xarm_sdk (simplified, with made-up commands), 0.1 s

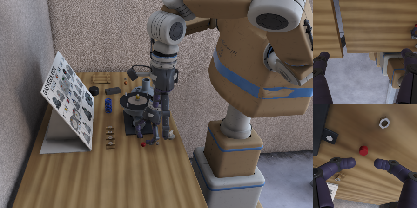R 398 11 26, 29 17 -94, -50 86 0, 29, tips 0 -23 130, 0 23 130. L 398 295 320, 0 0 -100, 0 -100 0, 126, tips 0 75 146, 0 -74 147. Base. Camera 531 902 714, -17 -85 -49, -98 16 5
right.set_servo_cartesian([398.3, 11.4, 25.6, -180.0, 19.8, -149.7])
right.set_gripper_position(196)
right.move_thumb(0.0, -23.1, 129.5)
right.move_index(0.0, 22.5, 130.3)
left.set_servo_cartesian([397.8, 294.6, 320.5, -180.0, 0.1, 0.0])
left.set_gripper_position(850)
left.move_thumb(0.0, 74.6, 146.0)
left.move_index(0.0, -74.0, 146.6)
base.move(0.0, 0.0, 0.0)

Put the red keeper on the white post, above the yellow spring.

right.set_servo_cartesian([398.8, 10.4, 20.9, -180.0, 20.0, -150.0])
right.set_gripper_position(200)
right.move_index(0.0, 23.3, 130.4)
left.set_servo_cartesian([397.8, 294.9, 320.3, -179.9, 0.1, 0.0])
